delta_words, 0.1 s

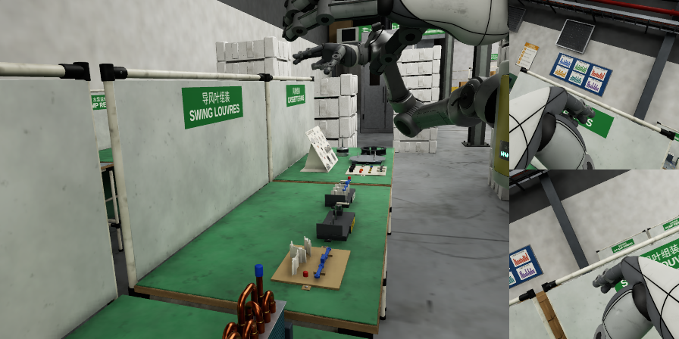R 172 -66 1158, -78 38 -50, -62 -31 72, 104, tips 9 -10 133, 26 112 135, 7 113 135, -10 43 72. L 96 -51 428, -54 33 77, 82 40 40, 104, tips 9 10 133, 25 -112 135, 6 -113 135, -11 -113 131. Base. Camera 557, -1 21 98, 100 5 0

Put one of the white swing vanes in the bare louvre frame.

R up 1 tipaway 0 close 11t501508501i500492501m500493500r500500500 B500500500
